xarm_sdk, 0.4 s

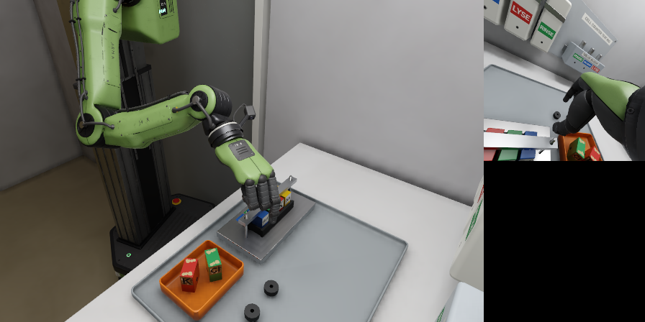R 572 -407 127, 26 -15 -95, 77 -57 30, 34, tips 15 11 124, 15 76 125, 6 43 74, -10 40 66. Camera 708 -832 537, -32 76 -56, 92 39 0
arm.set_servo_cartesian([572.2, -407.3, 127.5, 162.6, -2.1, 54.3])
arm.set_gripper_position(300)
arm.move_thumb(15.3, 10.7, 124.3)
arm.move_index(15.1, 75.8, 125.5)
arm.move_middle(6.4, 43.4, 74.2)
arm.move_ring(-9.9, 40.0, 66.0)

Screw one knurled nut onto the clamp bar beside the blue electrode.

arm.set_servo_cartesian([584.6, -484.4, 83.3, 166.4, -10.2, 38.4])
arm.set_gripper_position(227)
arm.move_thumb(15.3, 16.4, 124.5)
arm.move_index(15.1, 72.4, 125.5)
arm.move_middle(5.4, 43.4, 74.2)
arm.move_ring(-9.9, 41.0, 66.0)
